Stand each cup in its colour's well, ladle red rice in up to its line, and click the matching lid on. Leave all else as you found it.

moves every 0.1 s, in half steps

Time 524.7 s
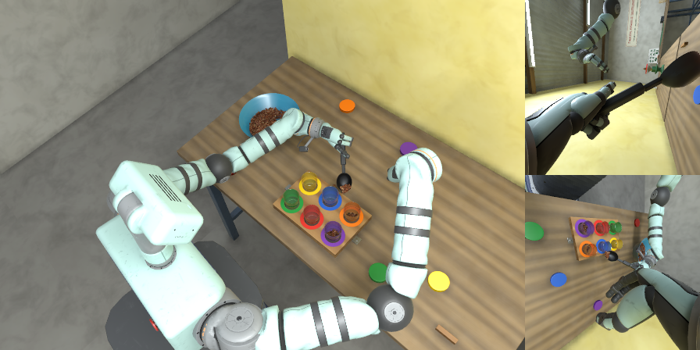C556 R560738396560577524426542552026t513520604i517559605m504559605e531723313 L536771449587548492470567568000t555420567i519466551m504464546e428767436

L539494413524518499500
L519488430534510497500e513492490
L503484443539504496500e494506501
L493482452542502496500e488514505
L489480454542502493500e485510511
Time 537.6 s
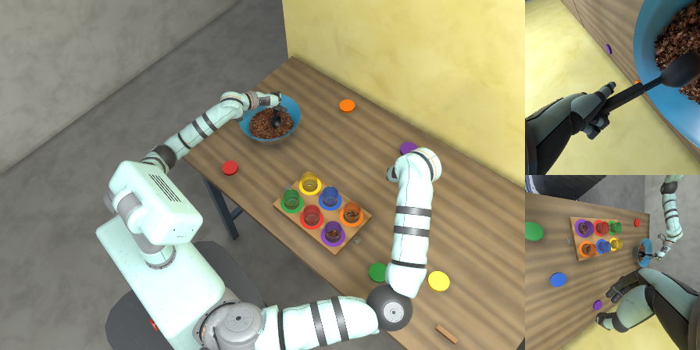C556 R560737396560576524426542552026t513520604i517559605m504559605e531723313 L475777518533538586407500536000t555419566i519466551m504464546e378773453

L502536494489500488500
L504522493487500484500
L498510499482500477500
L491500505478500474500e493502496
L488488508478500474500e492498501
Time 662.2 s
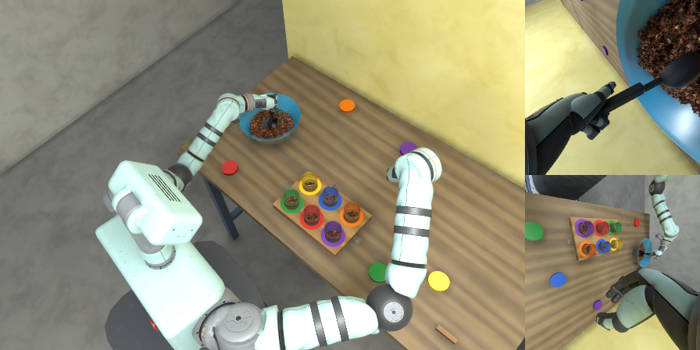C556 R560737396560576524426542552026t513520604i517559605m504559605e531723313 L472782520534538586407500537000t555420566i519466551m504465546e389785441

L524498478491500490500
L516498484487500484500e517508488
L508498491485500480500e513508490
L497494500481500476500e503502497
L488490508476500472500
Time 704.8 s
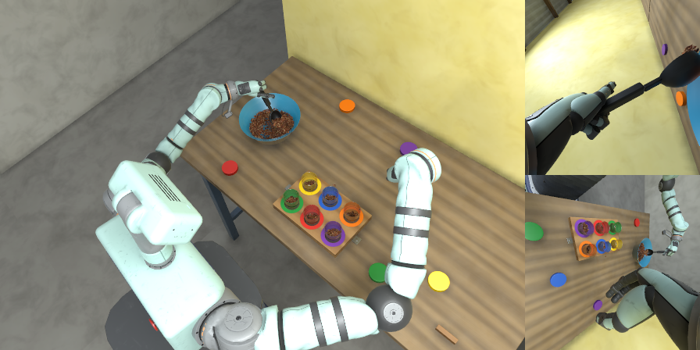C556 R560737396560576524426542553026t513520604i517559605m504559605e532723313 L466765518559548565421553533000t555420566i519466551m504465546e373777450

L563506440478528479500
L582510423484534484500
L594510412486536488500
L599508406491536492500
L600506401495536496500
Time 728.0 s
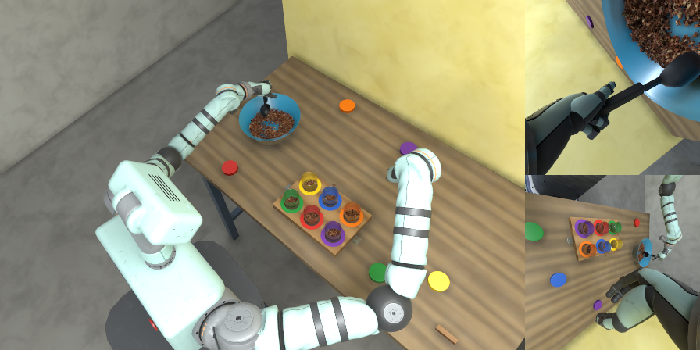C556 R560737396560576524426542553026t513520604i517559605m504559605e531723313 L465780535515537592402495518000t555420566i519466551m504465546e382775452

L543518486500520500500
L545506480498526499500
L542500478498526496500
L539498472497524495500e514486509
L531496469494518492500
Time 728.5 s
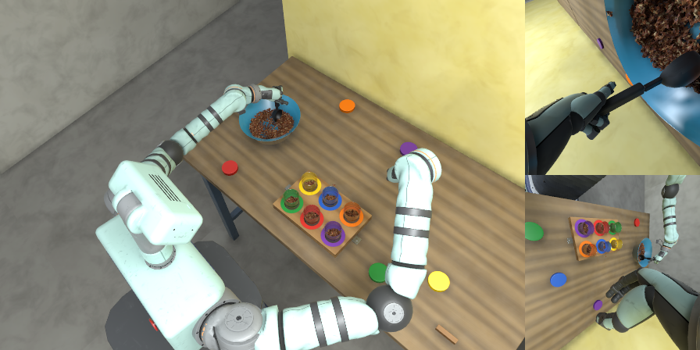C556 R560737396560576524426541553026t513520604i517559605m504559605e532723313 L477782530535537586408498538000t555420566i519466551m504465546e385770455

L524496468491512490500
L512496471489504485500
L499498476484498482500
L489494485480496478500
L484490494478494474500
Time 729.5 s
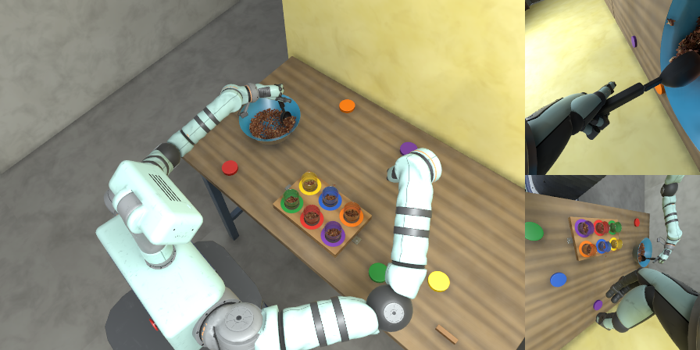C556 R560737396560576524426541553026t513520604i517559605m504559605e531723313 L479772522543544579410523536000t555420566i519466551m504465546e382772454

L504444477527500530500
L498458480522500526500
L496470489514500517500
L489480501502500501500e503496503
L480486515487500484500
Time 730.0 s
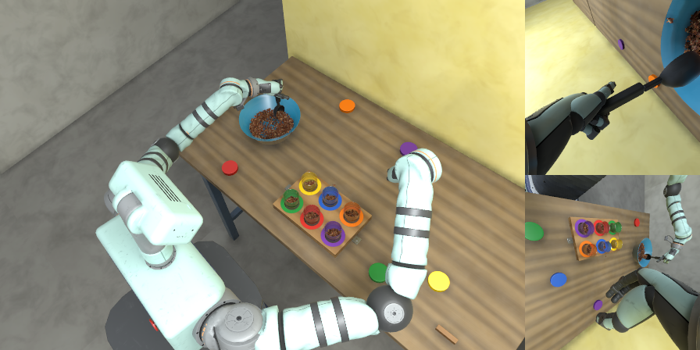C556 R560737396560576524426541553026t513520604i517559605m504559605e531723313 L477764521537540584408507538000t555420566i519466551m504465546e381768457

L471488525475500471500
L464488530468500463500
L467494527465502461500
L476500519465506461500
L498506496468514466500
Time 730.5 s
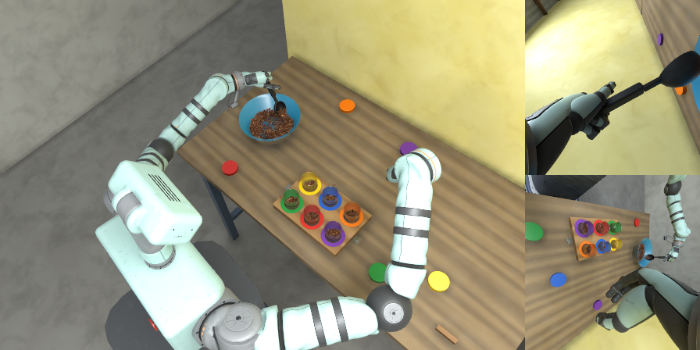C556 R560737396560576524426542553026t513520604i517559605m504559605e531723313 L471764527555548568418548532000t555420566i519466551m504465546e377769456

L524512468470524470500
L550514437474534475500
L570514415481542482500
L583510400486544488500
L590508392491544492500
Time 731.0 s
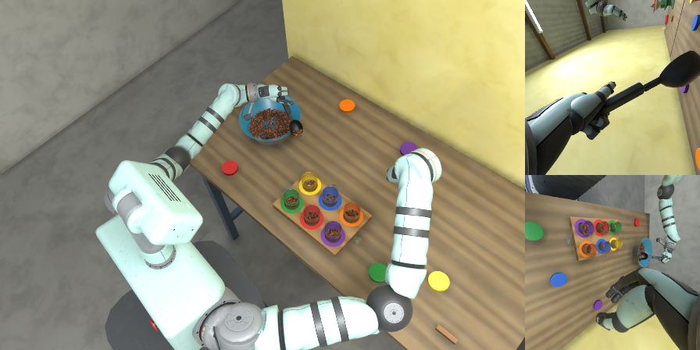C556 R560737396560576524426542553026t513520604i517559605m504559605e531723313 L489768506582547534442568545000t555420566i519466551m504465546e389775452

L593506385495546496500
L594504381500546500500
L594504378500544503500
L594504375499544502500
L585502376503542500500
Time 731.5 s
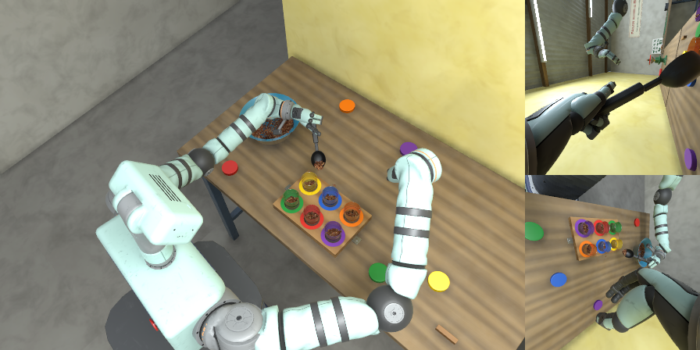C556 R560737396560576524426542553026t513520604i517559605m504559605e531723313 L516770472589546497466569565000t555420566i519466551m504465546e411772446

L574500382510536501500
L552496397521526499500
L529492415533518498500
L509486432539510496500e497506497
L496482445544504495500e483512504
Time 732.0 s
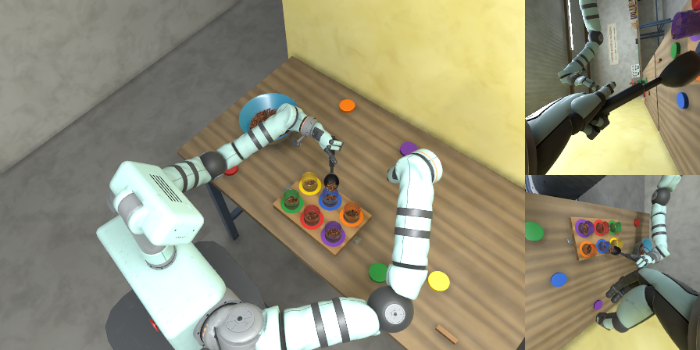C556 R560738396560576524426541553026t513520604i517559605m504559605e532723313 L526769447588547494481547586000t555420566i519466551m504465546e420770441

L491482451546502494500
L490480453544500495500
L490482453542500493500
L490486450542502493500
L491488448544502495500
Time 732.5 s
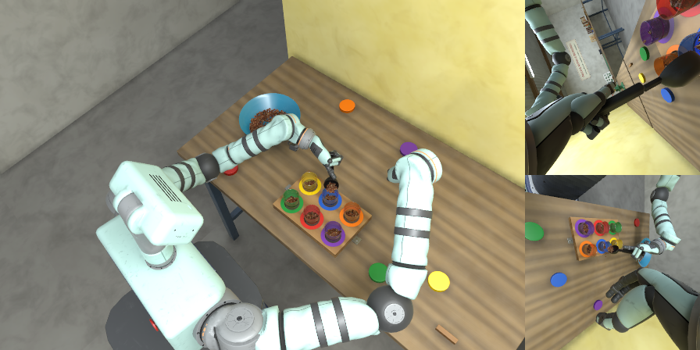C556 R560738396560576524426541553026t513520604i517559605m504559605e532723313 L524765435591540513482509598000t555420566i519466551m504465546e415773442

L491492448544500495500
L491498448541500495500
L491502448541500495500
L489504447542502493500
L490506450541502495500
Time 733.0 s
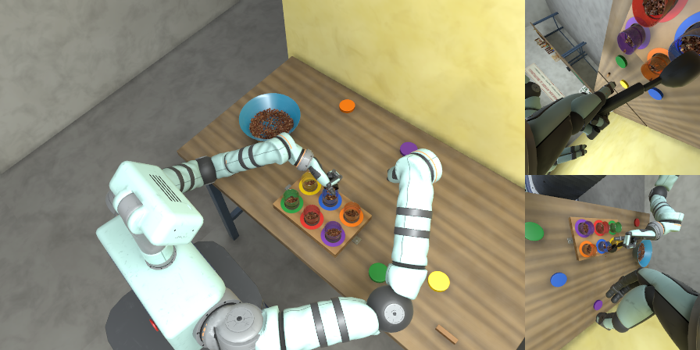C556 R560738396560576524426541553026t513520604i517559605m504559605e532723313 L523766421593527526482470594000t555420566i519466551m504465546e414775441

L491502458537500497500
L489494475528498497500
L484478507513494497500
L475464542498488496500e484496513
L459464583490480497500e465500523
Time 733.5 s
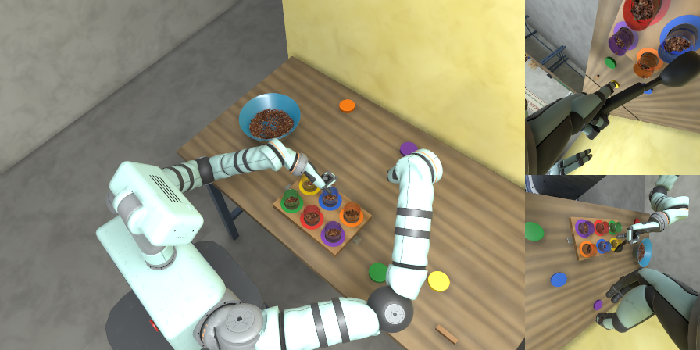C556 R560737395560576524426541553026t513520604i517559605m504559605e531723313 L518761423591520536474458587000t555420566i519466551m504465546e413776441

L446472611484474497500e446502530
L438480628484468494500e436504530
L431486635484466494500e430506525
L427492637484466494500
L426494639487464494500
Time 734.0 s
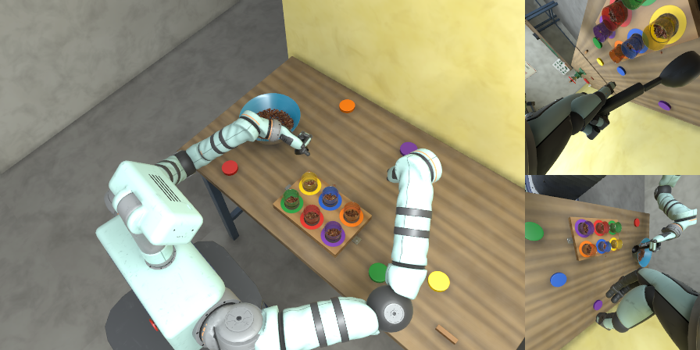C556 R560737396560576524426541553026t513520604i517559605m504559605e531723313 L500758460578524558448473581000t555420566i519466551m504465546e395776449

L425496638487464494500e439500514
L423496639487464494500e448498509
L422496638487464494500e453494510
L420496637485464493500e460490511
L417498637485464493500e467486512
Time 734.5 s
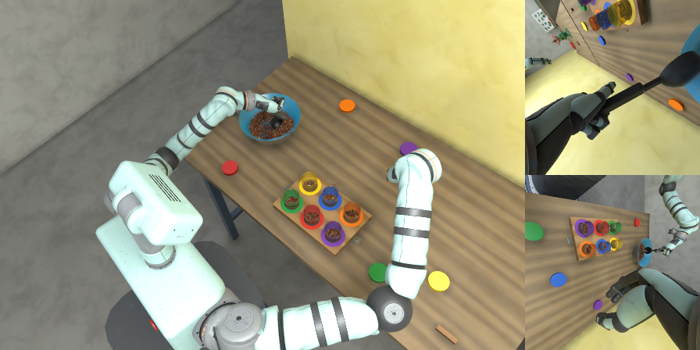C556 R560738396560576524426541553026t513520604i517559605m504559605e532723313 L478758499557529577423487562000t555420566i519466551m504465546e380775453

L416498635487464494500e474482512
L417500631485466496500e484480513
L422500622487468497500e493478515
L439498592490474497500
L457498561494482498500
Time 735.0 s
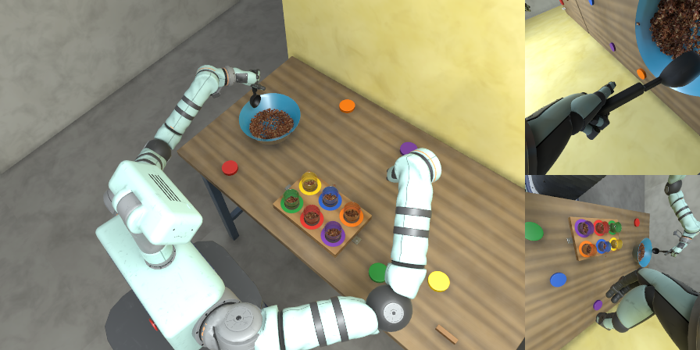C556 R560737396560576524426541553026t513520604i517559605m504559605e531723313 L458759530537537585409496541000t555420566i519466551m504465546e375769456

L478498529498490499500
hold
L500496497
hold
hold
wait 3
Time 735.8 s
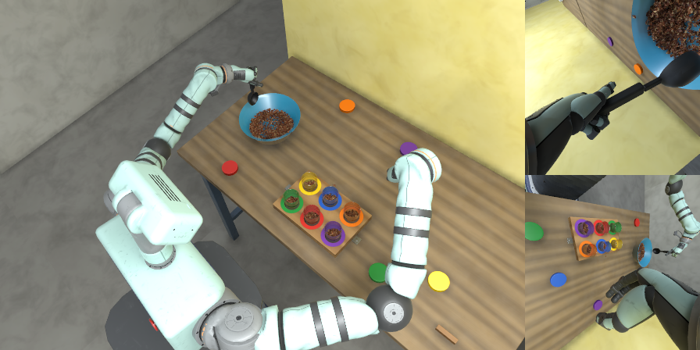C556 R560737396560576524426541553026t513520604i517559605m504559605e531723313 L457759533534537586408496538000t555420566i519466551m504465546e375768457

hold
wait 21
L492498485500492500500
L485504474500486500500
L482522469500484500500
L483542470500484500500
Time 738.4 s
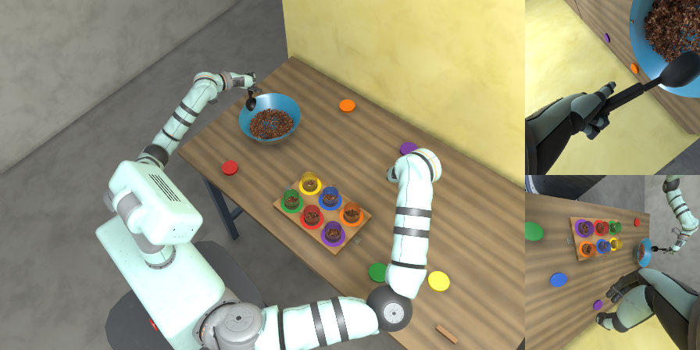C556 R560737396560576524426541553026t513520604i517559605m504559605e532723313 L453763528525537589404496529000t555420566i519466551m504465546e371772454

L492558478502490501500
L502568486502496501500e507538467
L510564491e515532473
L517552488e517524480
L524536484
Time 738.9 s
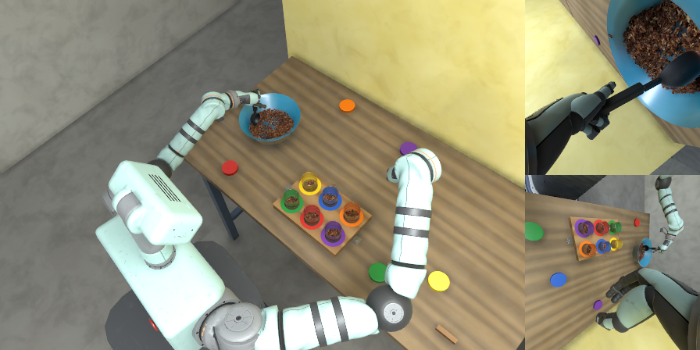C556 R560738396560576524426541553026t513520604i517559605m504559605e531723313 L456779525522537590403496525000t555420566i519466551m504465546e372782446

L529520480500502500500
L535508477500504500500
L539500478498506499500
L541498479497506497500
L539498481497504495500
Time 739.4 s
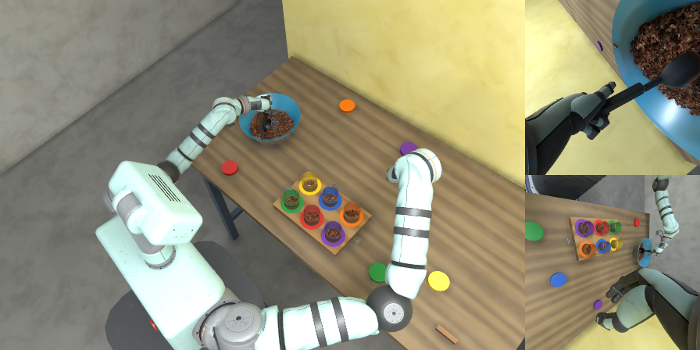C556 R560737396560576524426541553026t513520604i517559605m504559605e531723313 L466782520526537589404497529000t555420566i519466551m504465546e378784444

L535498483496506492500
L534498484493508489500
L530496489490508487500
L521498494487508484500e515494504
L510496501484508479500e506494505
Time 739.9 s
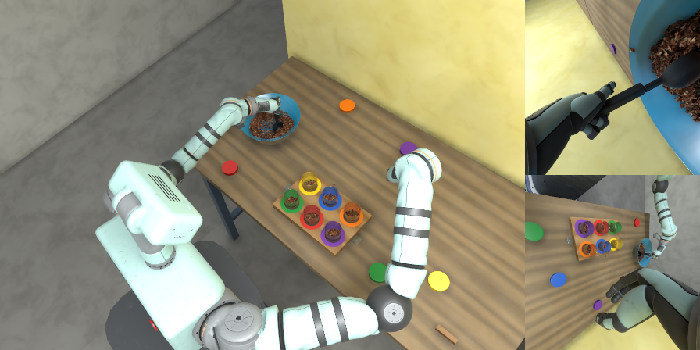C556 R560737396560576524426541553026t513520604i517559605m504559605e531723313 L474782517537541583407511535000t555420567i519466551m504465546e383783445

L502492504481506476500
L495484506481504476500
L493474505484502479500
L500464497
L510454488503500503500
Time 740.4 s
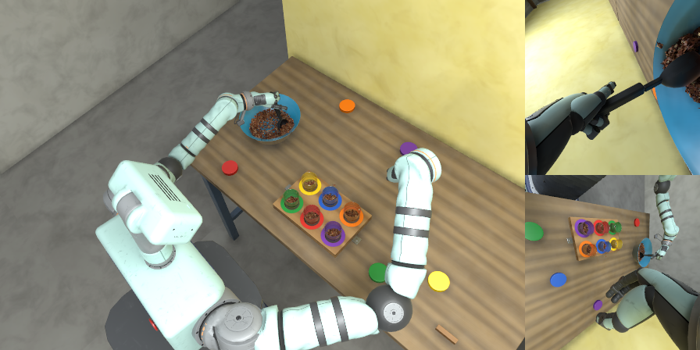C556 R560737396560576524426542553026t513520604i517559605m504559605e531723313 L475777518546545577411530535000t555420567i519466551m504465546e381781447

L516450484514500517500
L514450483522500526500
L510454488525498529500
L508462491524498528500
L501472496514500517500
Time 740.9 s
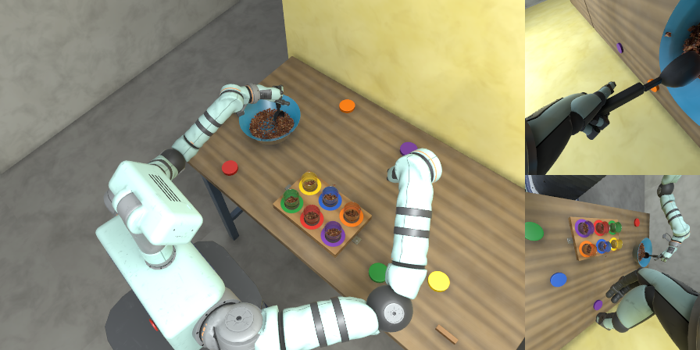C556 R560737396560576524426541553026t513520604i517559605m504559605e531723313 L478765515535538586407501538000t555420566i519466551m504465546e385776451

L494480501
L485484508492500491500e499498502
L475486518481500479500e490502499
L465490526474500468500e482502500
L460490529470500462500e478504498
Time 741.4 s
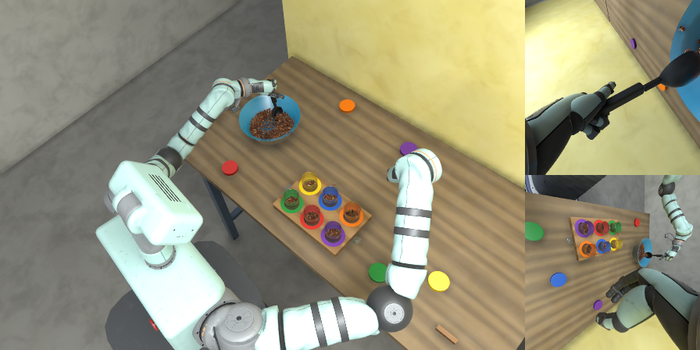C556 R560737396560576524426541553026t513520604i517559605m504559605e531723313 L472763520542543579409522536000t555420566i519466551m504465546e382775452

L462496523468502460500e481508495
L465502510467502462500e486516488
L473508485468504466500
L482512459472510469500
L493516427476514472500
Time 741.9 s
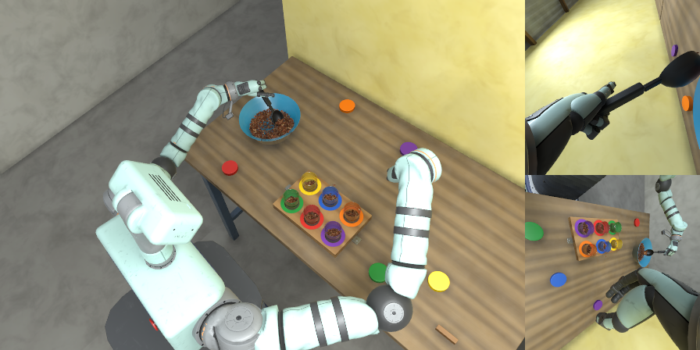C556 R560737396560576524426541553026t513520604i517559605m504559605e532723313 L466765516562548562425560528000t555420566i519466551m504465546e376781447

L503516403481516479500
L511514387487518487500
L518512375494518492500
L524510369498520496500
L526508368500520500500e494530454
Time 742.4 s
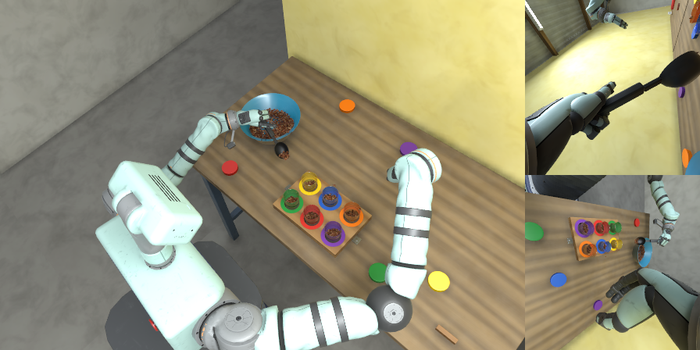C556 R560737396560576524426541553026t513520604i517559605m504559605e531723313 L470770484575546547436569534000t555420566i519466551m504465546e370792433

L528506372503520503500e500526456
L527504380506518505500e505520463
L526500394515514510500e510514472
L525496411524510515500e518510484
L524490431532508518500e525504498
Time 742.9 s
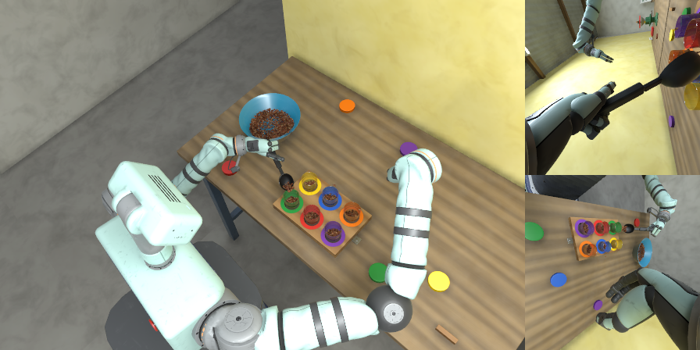C556 R560738396560576524426541553026t513520604i517559605m504559605e531723313 L477771456576547545435557550000t555420566i519466551m504465546e371797423

L524486447535504521500
L523482454536502522500
L522480458537502521500
L520482460536502519500
L520484457535500521500e550494505
